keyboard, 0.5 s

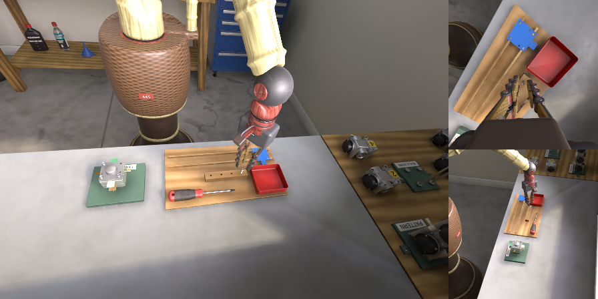R 137 520 376, 0 100 -1, 77 -1 -64, 18. Camera 601, 10 77 63, 99 -13 0

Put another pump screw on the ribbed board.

> a86 r50 s21 e29
